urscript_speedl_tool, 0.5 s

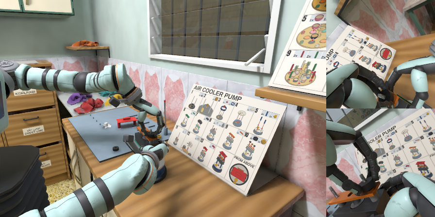R -43 333 614, -39 26 88, 91 0 41, 40, tips 12 15 104, 18 67 106, 2 68 106. L -40 284 610, 0 100 0, -100 0 -7, 18, tips 13 -24 104, 19 -55 105, 3 -55 105. Base. Camera 464, 0 32 95, 100 1 0

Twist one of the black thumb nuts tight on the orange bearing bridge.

speedl(in_tool([0.000, 0.000, 0.000, 0.00, 0.00, 0.00]), a=5) # right
rq_move(177) # right
set_thumb([0.000, 0.000, 0.000]) # right
set_index([0.000, 0.000, 0.000]) # right
set_middle([0.000, 0.000, 0.000]) # right
speedl(in_tool([0.001, 0.000, 0.000, 0.00, 0.00, 0.68]), a=5) # left
rq_move(247) # left
set_thumb([0.000, -0.006, -0.002]) # left
set_index([-0.002, 0.004, -0.001]) # left
set_middle([-0.001, 0.002, 0.000]) # left
set_base([0.000, 0.000, 0.000])
